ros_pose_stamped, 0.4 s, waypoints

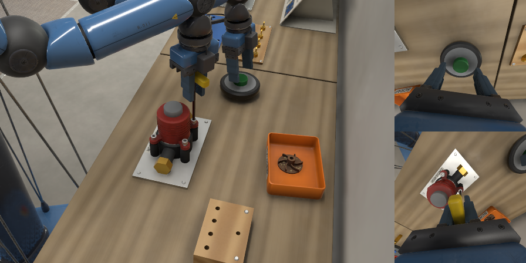R 440 183 153, 0 0 -100, 47 88 -1, 22. L 489 412 72, 15 -3 -99, 22 98 0, 66. Base. Camera 692 -474 711, -25 67 -70, 93 36 2
right_pose: {position: {x: 0.4400, y: 0.1827, z: 0.1533}, orientation: {x: -0.244, y: -0.970, z: 0.003, w: 0.002}}
right_gripper: {position: 0.0215}
left_pose: {position: {x: 0.4886, y: 0.4116, z: 0.0722}, orientation: {x: 0.109, y: 0.991, z: -0.008, w: 0.079}}
left_gripper: {position: 0.0660}
base: {forward: 0.0000, left: 0.0000, turn_left: 0.000}

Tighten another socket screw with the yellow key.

right_pose: {position: {x: 0.4415, y: 0.1825, z: 0.1510}, orientation: {x: -0.640, y: -0.769, z: 0.001, w: -0.001}}
right_gripper: {position: 0.0000}
left_pose: {position: {x: 0.4891, y: 0.4116, z: 0.0719}, orientation: {x: 0.108, y: 0.991, z: -0.009, w: 0.078}}
